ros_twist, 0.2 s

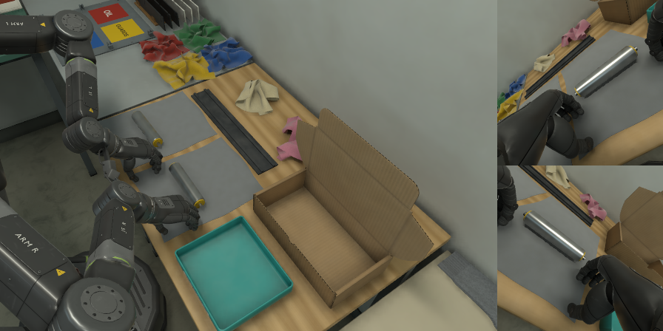R 338 -242 20, 1 0 -100, 100 0 1, 44, tips 14 17 125, 21 76 125, 4 76 125, -13 77 121, -28 79 110. L 342 -46 19, 1 0 -100, -100 0 -1, 44, tips 16 -17 125, 21 -76 126, 4 -77 126, -13 -77 121, -28 -79 109. Base. Camera 211 -774 841, 36 55 -76, 84 -55 0

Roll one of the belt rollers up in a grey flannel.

right_twist: {linear: {x: -0.003, y: -0.003, z: -0.008}, angular: {x: -0.02, y: -0.03, z: 0.00}}
right_gripper: {position: 0.044}
right_thumb: {thumb_x: 0.000, thumb_y: 0.000, thumb_z: 0.000}
right_index: {index_x: 0.000, index_y: 0.000, index_z: 0.000}
right_middle: {middle_x: 0.000, middle_y: 0.000, middle_z: 0.000}
right_ring: {ring_x: 0.000, ring_y: 0.000, ring_z: 0.000}
right_little: {little_x: 0.000, little_y: 0.000, little_z: 0.000}
left_twist: {linear: {x: -0.001, y: -0.001, z: -0.008}, angular: {x: 0.00, y: 0.00, z: 0.00}}
left_gripper: {position: 0.044}
left_thumb: {thumb_x: 0.000, thumb_y: 0.000, thumb_z: 0.000}
left_index: {index_x: 0.000, index_y: 0.000, index_z: 0.000}
left_middle: {middle_x: 0.000, middle_y: 0.000, middle_z: 0.000}
left_ring: {ring_x: 0.000, ring_y: 0.000, ring_z: 0.000}
left_little: {little_x: 0.000, little_y: 0.000, little_z: 0.000}
cmd_vel: {linear: {x: 0.000, y: 0.000}, angular: {z: 0.00}}
